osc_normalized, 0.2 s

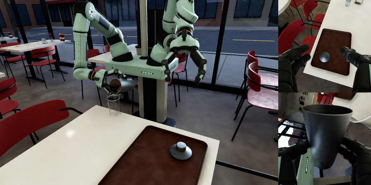R 415 78 899, -29 92 -27, 32 -17 -93, 72, tips 0 -48 176, 15 48 178, -15 47 178. L 588 494 1069, 68 21 -71, 29 -96 0, 85, tips 0 55 177, 15 -52 178, -15 -53 178. Camera 1180 653 1299, -77 -46 -44, -50 87 -4

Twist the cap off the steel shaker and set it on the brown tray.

[0.008, 0.000, 0.015, 0.001, 0.047, -0.001, 0.24, 0.000, 0.000, 0.000, 0.000, 0.000, 0.000, 0.000, 0.000, 0.000, 0.000, 0.000, 0.000, 0.000, 0.000, 0.000, -0.11, 0.000, 0.000, 0.000, 0.000, 0.000, 0.000, 0.000, 0.000, 0.000]
